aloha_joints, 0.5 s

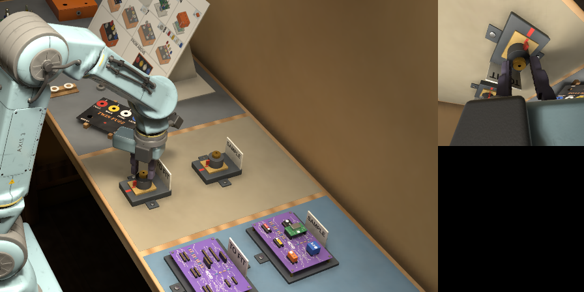R joints 12 9 24 126 -19 55 139, 409 61 61, 0 0 -100, -66 75 0, 27. Torso joints 440. Camera -133 -1016 1057, 44 67 -60, 87 -49 9
[0.203, 0.149, 0.412, 2.191, -0.334, 0.957, 2.431, 0.37, 0.440]

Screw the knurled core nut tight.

[0.332, 0.178, 0.598, 2.174, -0.395, 0.965, 1.477, 0.36, 0.440]
